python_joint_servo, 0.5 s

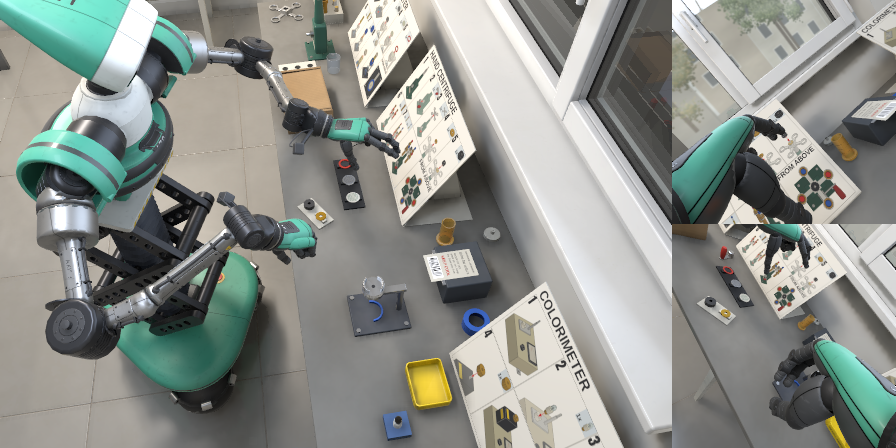R joints 60 63 -43 117 83 -71 -5, 484 -185 958, 0 0 -100, 65 76 0, 20, tips 15 29 124, 24 64 125, 6 64 125, -10 40 66, -22 39 60. L joints 57 47 -58 117 0 -65 69, 613 133 954, 58 0 -81, -81 1 -58, 96, tips 15 12 123, 24 -106 124, 6 -107 126, -9 -41 66, -21 -39 60. Torso joints 220. Base. Camera 712 -842 1933, -12 61 -78, 98 19 -1
right.servo_j([1.054, 1.105, -0.746, 2.039, 1.448, -1.236, -0.082])
right.gripper.move(0.020)
right.move_thumb(0.015, 0.029, 0.124)
right.move_index(0.024, 0.064, 0.125)
right.move_middle(0.006, 0.064, 0.125)
right.move_ring(-0.010, 0.040, 0.066)
right.move_little(-0.022, 0.039, 0.060)
left.servo_j([0.996, 0.825, -1.018, 2.044, -0.002, -1.133, 1.207])
left.gripper.move(0.096)
left.move_thumb(0.015, 0.012, 0.123)
left.move_index(0.024, -0.106, 0.124)
left.move_middle(0.006, -0.107, 0.126)
left.move_ring(-0.009, -0.041, 0.066)
left.move_little(-0.021, -0.039, 0.060)
torso.move(0.220)
base.move(0.000, 0.000, 0.000)

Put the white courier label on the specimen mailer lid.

right.servo_j([1.056, 1.102, -0.748, 2.040, 1.444, -1.239, -0.078])
right.move_index(0.024, 0.064, 0.126)
right.move_ring(-0.010, 0.040, 0.067)
right.move_little(-0.021, 0.039, 0.060)
left.servo_j([0.994, 0.829, -1.017, 2.045, -0.002, -1.129, 1.209])
left.move_index(0.024, -0.106, 0.125)
left.move_middle(0.006, -0.106, 0.126)
base.move(0.011, -0.028, -0.025)
